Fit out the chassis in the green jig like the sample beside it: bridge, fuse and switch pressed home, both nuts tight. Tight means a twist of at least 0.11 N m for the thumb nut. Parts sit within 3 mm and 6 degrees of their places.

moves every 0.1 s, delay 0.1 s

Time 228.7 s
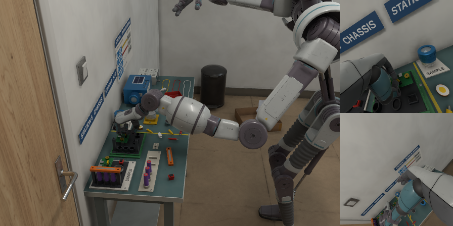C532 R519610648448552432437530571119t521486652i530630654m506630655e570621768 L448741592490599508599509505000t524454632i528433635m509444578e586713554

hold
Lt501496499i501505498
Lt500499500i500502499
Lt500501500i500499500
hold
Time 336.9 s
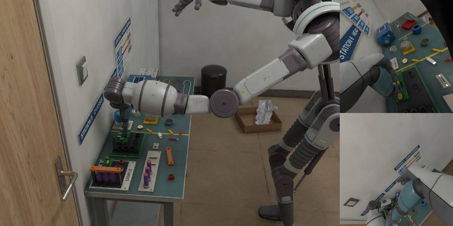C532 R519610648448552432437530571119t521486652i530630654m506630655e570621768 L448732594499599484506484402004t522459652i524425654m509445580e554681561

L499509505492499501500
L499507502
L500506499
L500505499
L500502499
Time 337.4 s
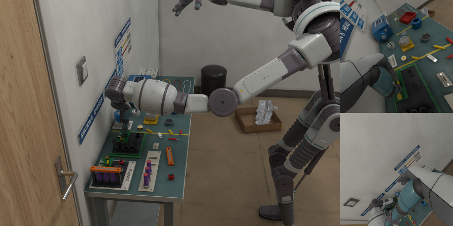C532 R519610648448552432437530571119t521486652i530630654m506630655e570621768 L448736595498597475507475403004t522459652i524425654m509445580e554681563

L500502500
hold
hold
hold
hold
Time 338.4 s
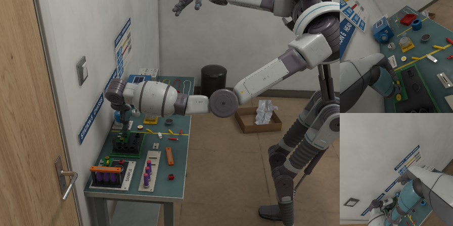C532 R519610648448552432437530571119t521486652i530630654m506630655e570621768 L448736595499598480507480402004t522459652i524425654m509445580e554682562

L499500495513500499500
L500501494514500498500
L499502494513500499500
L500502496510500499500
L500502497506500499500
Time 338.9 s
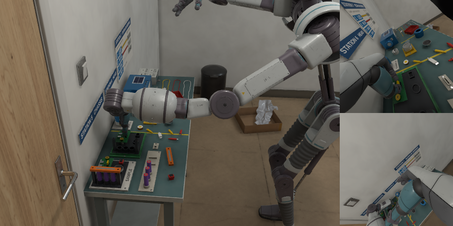C532 R519610648448552432437530571119t521486652i530630654m506630655e570621768 L448736594500600501506501400004t522459652i524425654m509445580e555681561

hold
hold
L500502500
hold
hold
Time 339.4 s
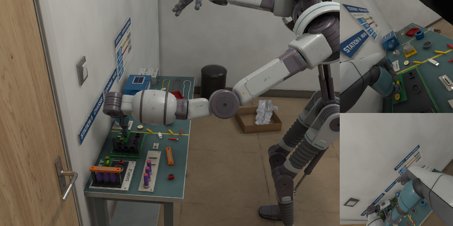C532 R519610648448552432437530571119t521486652i530630654m506630655e570621768 L448736594501600505506505400004t522459652i524425654m509445580e554681561

Lt501483495i503519493
Lt502473490i505529488
Lt503471489i506531486
Lt503476490
L501503500t506479492i502528486m500500499
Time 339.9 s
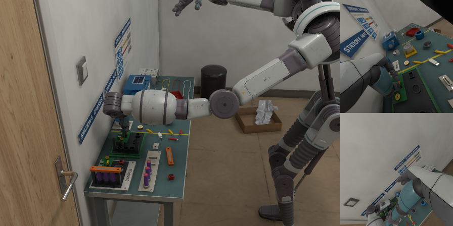C532 R519610648448552432437530571119t521486652i530630654m506630655e570621768 L448736594501600505506504400000t519449649i527429654m509445580e554681561

L500503500
L500504500
L500506500
L501507500
L501508500
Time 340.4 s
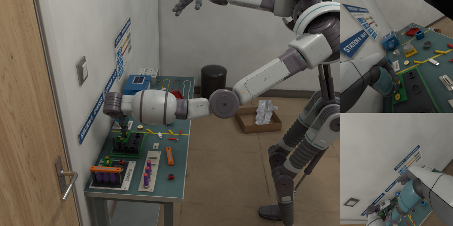C532 R520610648448552432437530571119t521486652i530630654m506630655e570621768 L448736594500600505506505400000t518449649i524429653m509445579e554680561

Lt510481493
L501509499
hold
hold
L501508500t510484494i504524489m500499500
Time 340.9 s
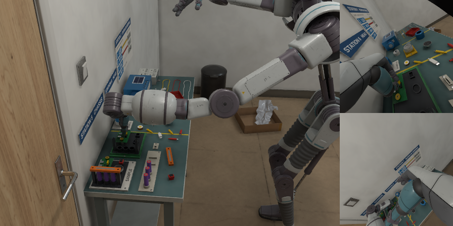C532 R520610648448552432437530571119t521486652i530630654m506630655e570621768 L447736594500600505506505400000t517448649i524429653m509445579e554680561

L501507500t510490497i503518493m500499499
L502506500t504494498i498514494
L502506498t503500500i491504498
L500505498t505501501i498503499
L500504498t505504502i499499500m500500501
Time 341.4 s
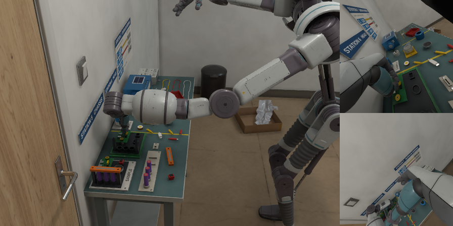C532 R520610648448552432437530571119t521486652i530630654m506630655e570621768 L448736594500600505506505400000t517448649i526434652m509444578e554681561

Lt505506502i499496501m500501503
L501503500m500501504
Lt502502501m500501504
hold
Lt501499500
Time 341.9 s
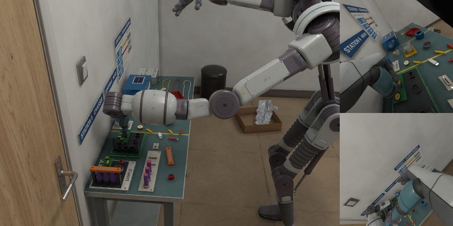C532 R519610648448552432437530571119t521486652i530630654m506630655e570621767 L448736594501600504506504400000t521455651i525430653m509445582e554681561

Li500501500
hold
L500502500500500501500
L500502500501500504500
L501502500501500506500t501499500
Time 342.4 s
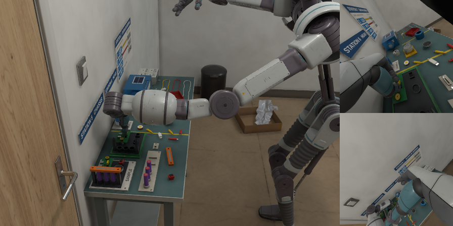C532 R519610648448552432437530571119t521486652i530630654m506630655e570620768 L448736594500600504506504400000t521455652i525430653m509445583e555681561

L501502500501500508500
L501502500501500509500m500500499
L501502500501500508500
L501502500501500506500
hold
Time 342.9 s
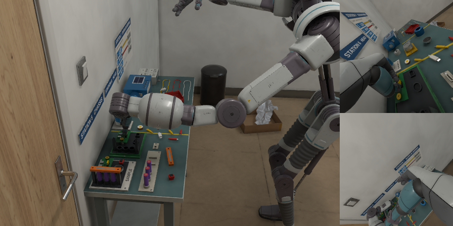C532 R520610648448552432437530571119t521486652i530630654m506630655e570621768 L448736594486599506505507400000t521455652i525430653m509445582e561689557

hold
hold
Lt500499500
L500501501t500500501
Lt500501500i500499500m500500501
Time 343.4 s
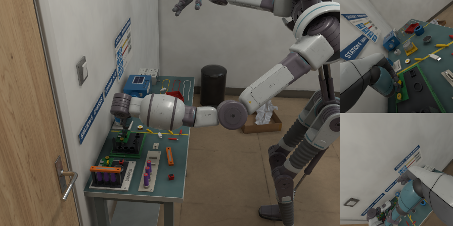C532 R519610648448552432437530571119t521486652i530630654m506630655e570620768 L447736594485599506505507400000t521455652i525430653m509445582e562690556

L500501500
Li500500501m500500501
L500500500i500501500m500500499
Li500499500m500500499
Lt500501500
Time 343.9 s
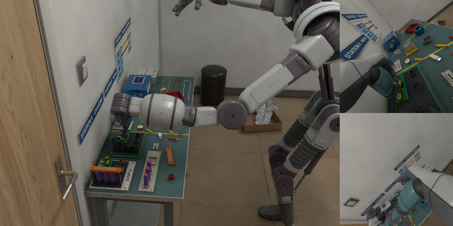C532 R519610648448552432437530571119t521486652i530630654m506630655e570621768 L447736594485599506505507400000t521456652i525430654m509445582e562690556

Li500498500
Lt500502500i499498500
hold
Lt500503501i499497501m500500503
Lt501504501i500496501
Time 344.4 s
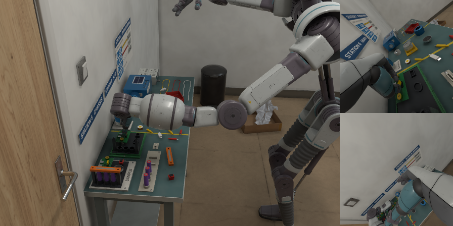C532 R519610648448552432437530571119t521486652i530630654m506630655e570620768 L447736594485599506505507400002t521458652i524427654m509445582e562690556

Lm500503506
Li500497501m500502505
Li499498500m500501505
Lt500501500
Lt500504501i499497500m500499502
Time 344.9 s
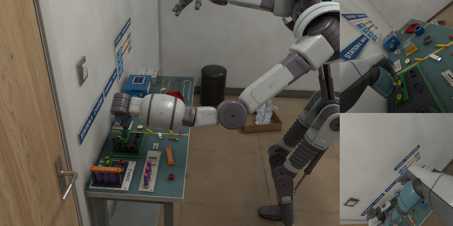C532 R519610648448552432437530571119t521486652i530630654m506630655e570620768 L447736594485599506505507400006t521461653i524422655m509447590e562690556

Lm499499502
Lt500503500
Li500499500m500499502
L500501501498501500500
L500501501494503499500
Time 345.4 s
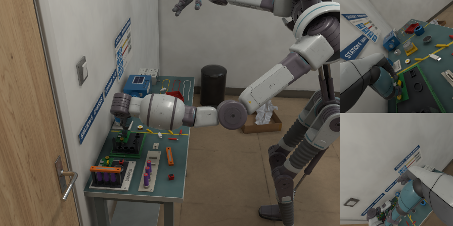C532 R519610648448552432437530571119t521486652i530630654m506630655e570621768 L447736594485599506505507400012t521465653i523419655m509446593e562690556

L500500503491505499500
L500500504488506498500
L501501505486507498500
L500502505485507498500
L500503504486507498500
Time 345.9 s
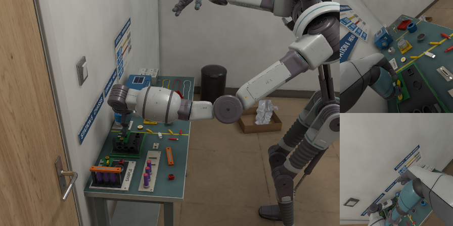C532 R519610648448552432437530571119t521486652i530630654m506630655e570620768 L448736595487599489496488401013t521465653i523419655m509446593e558686559

L500503504487507498500
L500503503488506499500
L501504502490505499500
L501504500493503499500
Li499497500
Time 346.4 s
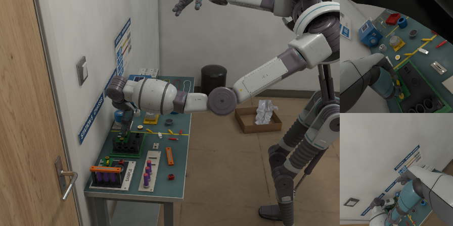C532 R520610648448552432437530571119t521486652i530630654m506630655e570620768 L448738595488595471485469406012t521465653i523420655m509446593e553680564

L499500500
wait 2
Li500498501
hold
L500500501
L500501501
hold
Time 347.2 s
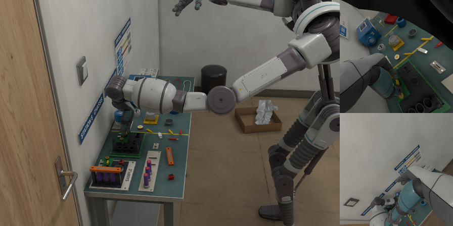C532 R519610648448552432437530571119t521486652i530630654m506630655e570621768 L448738595488594469485468407013t521465653i523419655m509445593e553680565

Li499498500
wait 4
Li499497501
L501501500t500499500i500500501
L501501501i500501500m500500499
Lt501494499i501506498m500500497
Lt500499501i500500499m499500500
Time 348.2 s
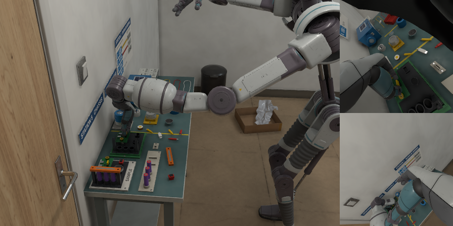C532 R519610648448552432437530571119t521486652i530630654m506630655e570621768 L448738596488594469484468407012t521465653i523420655m509445593e553680564

Lt500499501i500503501m500500501
Lt500503500i500501501
Li500503501
Li501505500
Li501505500
